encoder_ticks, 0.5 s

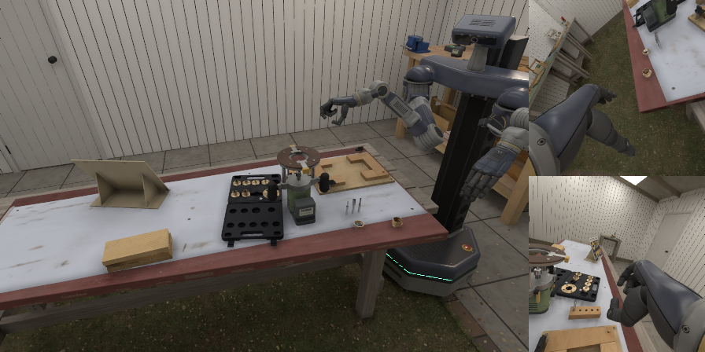R joints -51 73 49 99 -62 -63 12, 621 -179 247, 60 0 -80, 64 -61 47, 13, tips 17 27 107, 18 67 108, 7 43 74, -10 40 66, -21 39 59. L joints 75 77 -50 111 73 -98 24, 438 344 163, 0 0 -100, -100 0 0, 96, tips 15 12 123, 21 -106 124, 4 -106 125, -13 -107 122, -28 -104 102. Torso joints 411. Base. Camera 1374 750 774, -37 -75 -55, -88 47 -6
1466,2884,2610,3169,1344,1330,2186,13,17,27,107,18,67,108,7,43,74,-10,40,66,-21,39,59,2898,2929,1477,3308,2874,930,2318,96,15,12,123,21,-106,124,4,-106,125,-13,-107,122,-28,-104,102,411,0,0,2048

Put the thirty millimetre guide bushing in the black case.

1607,2809,2447,3090,1714,1263,2301,13,17,27,107,18,67,108,7,43,75,-10,40,66,-21,39,59,2898,2928,1476,3308,2873,930,2318,96,15,12,123,21,-106,124,4,-106,125,-13,-107,122,-28,-104,102,412,0,0,2048
